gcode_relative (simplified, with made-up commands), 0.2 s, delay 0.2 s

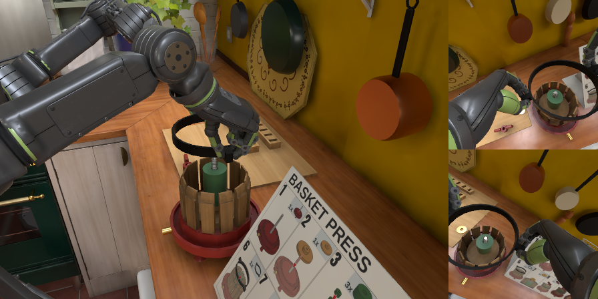R 615 10 1199, -8 15 -99, 89 46 0, 9, tips 15 34 124, 23 58 126, 6 58 126, -10 43 56, -22 42 51. L 527 177 1194, 17 -31 -94, -89 -46 0, 9, tips 15 -36 124, 24 -59 126, 6 -60 125, -10 -43 56, -22 -42 51. Base. Camera 681 -494 1502, -12 85 -51, 99 14 -1

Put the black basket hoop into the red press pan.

T1 G91 G1 X0.3 Y1.8 Z-6.9 A-0.1 B0.0 C0.0 S0.0
T2 G91 G1 X0.2 Y1.8 Z-7.2 A-0.1 B0.1 C0.0 S0.0
